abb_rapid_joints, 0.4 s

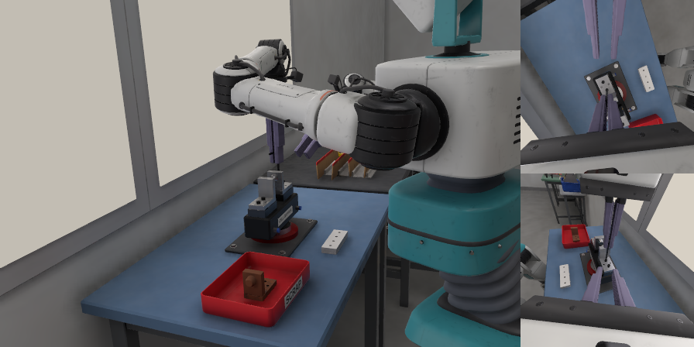R joints 67 44 -56 82 -63 74 -59, 531 -99 1050, 0 82 -58, 100 -1 0, 24. L joints 99 6 -85 64 -85 99 -22, 525 7 1056, 0 -1 -100, -99 -16 0, 4. Torso joints 392. Base. Camera -344 812 1355, 73 -63 -27, -66 -75 -6
T_ROB_R: MoveAbsJ [66.9,44.0,-56.5,82.4,-62.7,74.1,-59.2], vmax, fine, tool0;
T_ROB_R: g_MoveTo 23.7;
T_ROB_L: MoveAbsJ [98.6,5.9,-84.6,64.3,-84.8,98.9,-21.7], vmax, fine, tool0;
T_ROB_L: g_MoveTo 4.2;
Set_torso [392.0];
Set_base [0.0,0.0,0.0];

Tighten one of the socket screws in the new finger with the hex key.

T_ROB_L: MoveAbsJ [98.2,5.3,-84.2,62.9,-85.3,99.4,-48.8], vmax, fine, tool0;
T_ROB_L: g_MoveTo 0.4;
